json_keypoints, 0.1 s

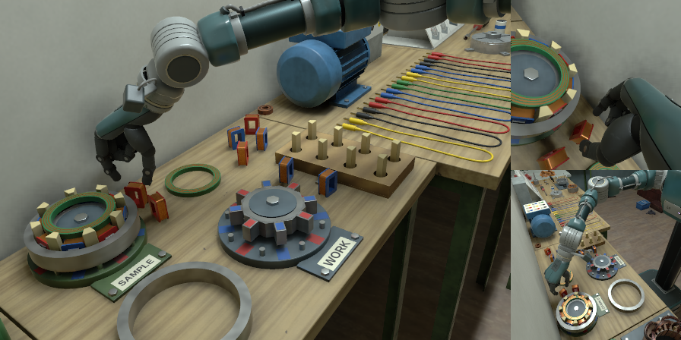R 721 71 57, 1 1 -100, 93 37 2, 23, tips 15 20 125, 15 74 125, 6 43 74, -10 40 66, -22 39 60. Base. Camera 180 420 418, 54 -66 -51, -79 -60 -6
{"arm": {"points": [719.2, 69.3, 177.4, 700.7, 62.4, 57.1, 740.8, 78.6, 57.8], "thumb": [15.1, 20.2, 124.6], "index": [15.0, 73.5, 125.2], "middle": [6.1, 43.4, 74.0], "ring": [-9.8, 40.2, 65.8], "little": [-21.7, 39.0, 59.5]}, "base": [0.0, 0.0, 0.000]}

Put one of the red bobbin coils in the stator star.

{"arm": {"points": [719.6, 69.4, 164.8, 702.2, 63.6, 44.7, 737.6, 77.9, 44.9], "thumb": [15.1, 27.2, 124.6], "index": [15.0, 69.5, 125.2], "middle": [6.0, 43.4, 74.1], "ring": [-9.9, 39.5, 66.4], "little": [-21.4, 39.0, 58.9]}}
